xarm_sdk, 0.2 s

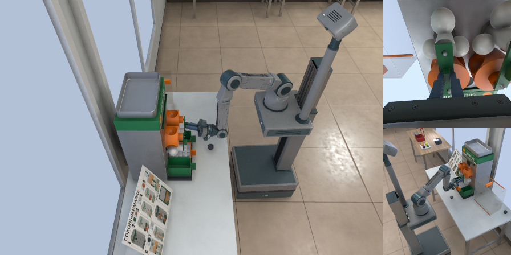R 654 181 265, 96 -5 26, 5 100 0, 13. Base. Camera 662 1308 1547, -2 -65 -76, -100 4 -1
arm.set_servo_cartesian([653.7, 181.3, 264.5, 0.9, 74.8, -2.2])
arm.set_gripper_position(100)
base.move(0.0, 0.0, 0.0)

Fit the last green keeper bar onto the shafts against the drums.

arm.set_servo_cartesian([657.9, 181.1, 264.4, 1.0, 74.8, -2.2])
arm.set_gripper_position(1)
